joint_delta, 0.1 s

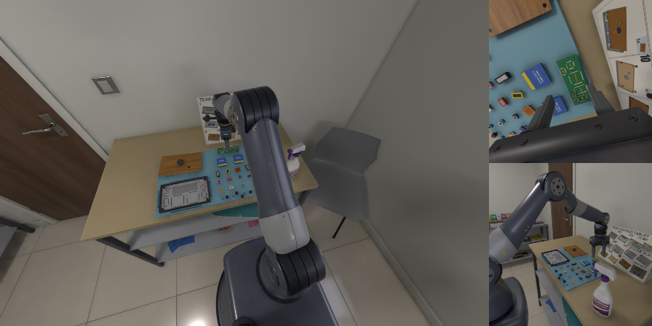R joints -7 53 57 0 70 -75, 634 66 79, -1 0 -100, 99 -15 -1, 60. Torso joints 429. Base. Camera 16 135 675, 61 -16 -77, -25 -97 0

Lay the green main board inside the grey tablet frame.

R503521480503493461500 B500500500
